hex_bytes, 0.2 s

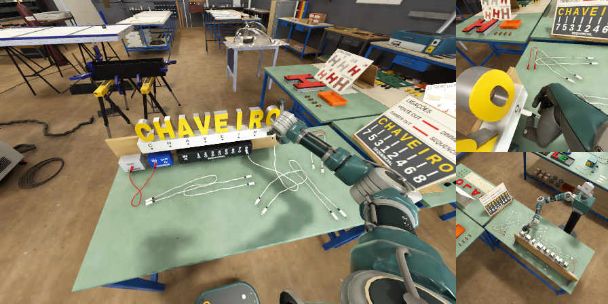R 226 495 597, -37 75 55, 93 30 22, 10, tips 17 29 106, 17 65 108, 6 43 74, -10 41 66, -22 39 59. Base. Head -11 46. Camera 668, 0 72 70, 100 0 0

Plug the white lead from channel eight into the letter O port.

7F57C5767800800800E50800800800800800800800800800800800800800800800800800800800800
